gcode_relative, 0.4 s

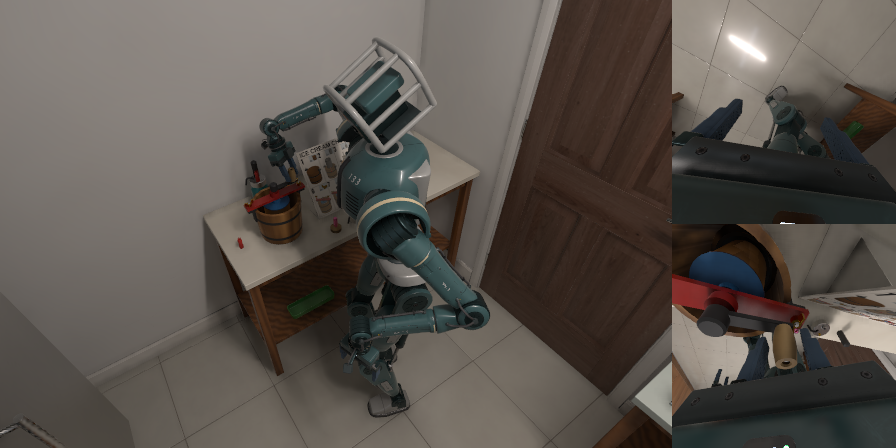R 308 -398 1010, -27 19 -95, -55 -84 -1, 45. L 159 302 753, 3 -2 -100, 69 -72 4, 110. Base. Camera 244 928 1939, -5 -73 -68, -99 12 -6

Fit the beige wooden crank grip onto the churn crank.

T1 G91 G1 X0.0 Y0.1 Z12.7 A0.0 B0.0 C0.0 S46.1
